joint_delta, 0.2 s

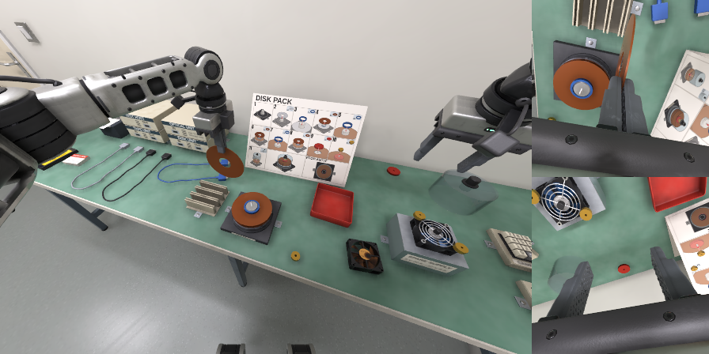R joints 118 77 -102 122 -93 95 -108, 394 -352 303, 26 -14 -96, 48 88 0, 64. L joints 90 24 -85 72 88 -93 -61, 542 127 223, 2 0 -100, 95 -32 2, 1. Torso joints 460. Base. Head 0 46. Camera 121 0 533, 70 0 -72, 0 -100 0

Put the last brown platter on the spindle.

R500500500500500500501500 L491505507601452554595499 B500500500
